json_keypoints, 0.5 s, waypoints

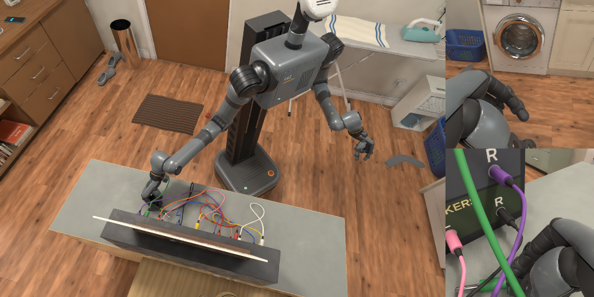R 175 -710 15, 57 6 -82, -14 -98 -16, 0, tips 16 37 124, 24 52 125, 6 44 67, -13 42 60. L 482 239 86, 48 -30 -83, -35 -93 14, 12, tips 17 -27 123, 25 -66 125, 6 -44 75, -13 -40 67. Base. Camera 594 -684 1076, -43 31 -85, 52 85 5
{"right": {"points": [106.7, -716.4, 113.4, 176.0, -700.0, 16.3, 173.1, -719.5, 13.1], "thumb": [16.4, 36.9, 123.9], "index": [23.9, 52.5, 125.1], "middle": [5.6, 43.8, 66.7], "ring": [-13.4, 41.8, 59.6]}, "left": {"points": [425.1, 275.9, 185.5, 476.6, 224.7, 88.7, 487.7, 254.2, 84.2], "thumb": [17.2, -26.6, 123.2], "index": [25.3, -66.1, 124.6], "middle": [5.6, -43.8, 74.6], "ring": [-13.1, -40.2, 66.8]}, "base": [0.0, 0.0, 0.000]}

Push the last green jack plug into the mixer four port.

{"right": {"points": [68.0, -739.0, 113.5, 135.5, -716.4, 16.3, 134.3, -736.5, 13.0], "thumb": [17.1, 44.6, 121.8], "index": [22.9, 45.9, 123.1], "middle": [5.6, 44.8, 66.9], "ring": [-13.3, 41.7, 59.1]}, "left": {"points": [425.3, 274.5, 185.5, 477.2, 223.8, 88.7, 488.0, 253.0, 84.3], "thumb": [16.7, -25.7, 123.4], "index": [25.4, -66.6, 124.8], "middle": [5.6, -43.7, 73.9], "ring": [-13.3, -39.8, 66.6]}}
